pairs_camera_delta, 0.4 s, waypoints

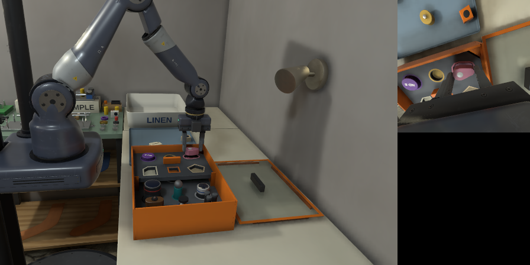R -23 55 1049, -7 93 35, 97 -1 23, 50. Base. Camera 533, 7 -93 -36

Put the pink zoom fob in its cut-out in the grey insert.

position x=-1 y=+2 z=+1 rotation rx=+0.0 ry=+0.1 rz=+0.0 grip=-11 | base forward=+0 left=+0 turn_left=+0.0
